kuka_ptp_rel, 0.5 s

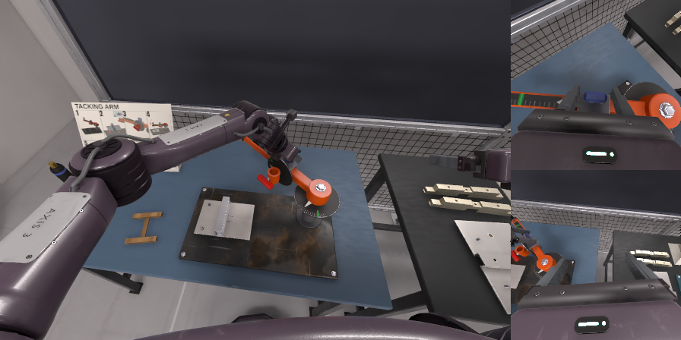R joints 84 130 -65 140 -56 -1 -73, 382 -463 454, 74 -13 -67, -7 -99 11, 110. L joints 78 -1 -90 56 -45 -9 -94, 625 -179 238, 35 -50 -79, -81 -58 0, 59. Torso joints 921. Base. Head -5 50. Camera 132 -11 767, 63 -6 -77, -9 -100 0

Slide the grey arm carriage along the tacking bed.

R: PTP_REL {A1 -0.14, A2 -0.27, A3 -0.08, A4 -0.26, A5 0.05, A6 -0.11, A7 -0.06}
L: PTP_REL {A1 -0.53, A2 -1.30, A3 -0.75, A4 -2.41, A5 0.98, A6 0.86, A7 -1.12}
L: GRIP(29.9)
